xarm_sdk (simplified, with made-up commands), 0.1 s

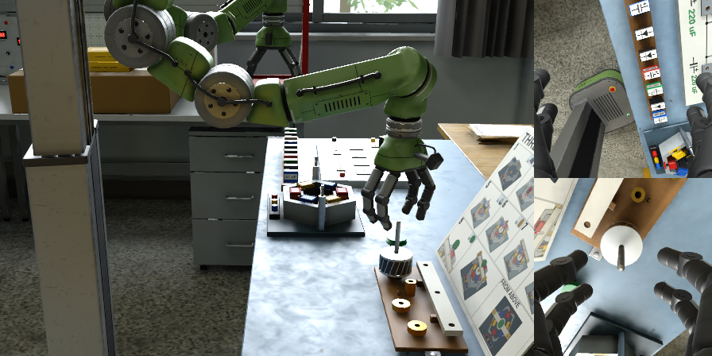R 483 -286 132, 0 0 -100, -93 -38 0, 62, tips 18 -39 146, 18 39 146, -18 39 146, -18 -39 147. L 390 441 241, 0 0 -100, 88 -48 0, 126, tips 18 74 147, 18 -74 147, -18 -74 147, -18 74 147. Base. Camera 66 -1301 574, 16 93 -33, 98 -17 0
right.set_servo_cartesian([482.5, -285.8, 131.5, -179.8, 0.2, -67.8])
right.set_gripper_position(419)
right.move_thumb(18.0, -39.1, 146.4)
right.move_index(18.4, 39.1, 146.4)
right.move_middle(-18.4, 38.7, 146.3)
right.move_ring(-18.4, -39.1, 146.5)
left.set_servo_cartesian([389.9, 441.5, 241.2, -179.9, 0.0, 61.4])
left.set_gripper_position(850)
left.move_thumb(18.4, 74.0, 146.6)
left.move_index(18.4, -74.1, 146.5)
left.move_middle(-18.4, -74.1, 146.5)
left.move_ring(-18.4, 74.1, 146.5)
base.move(0.0, 0.0, 0.0)

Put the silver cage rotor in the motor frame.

right.set_servo_cartesian([484.7, -286.3, 102.3, -179.7, 0.1, -67.8])
right.set_gripper_position(421)
right.move_thumb(18.0, -40.1, 146.4)
right.move_index(18.4, 39.5, 146.4)
right.move_middle(-18.4, 38.8, 146.3)
right.move_ring(-18.4, -38.8, 146.6)
left.set_servo_cartesian([390.2, 441.2, 241.2, -179.9, 0.0, 61.4])
base.move(0.0, -0.1, 0.0)
